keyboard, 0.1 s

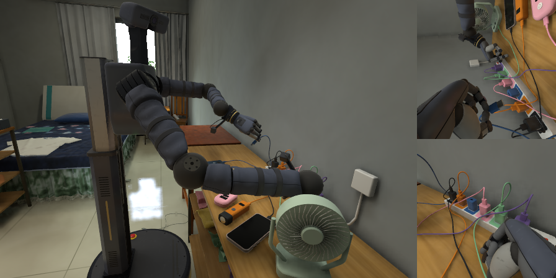R 290 403 663, -33 79 52, 85 0 53, 0, tips 21 44 80, 17 48 125, 6 43 75, -10 40 66, -21 35 61. L 231 251 883, 78 60 19, -26 4 96, 0, tips 15 -39 107, 19 -52 109, 7 -45 63, -10 -43 56, -22 -41 51. Base. Camera 442, 1 28 96, 100 -3 0

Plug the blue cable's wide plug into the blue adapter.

L> d13 f4 s15 l2
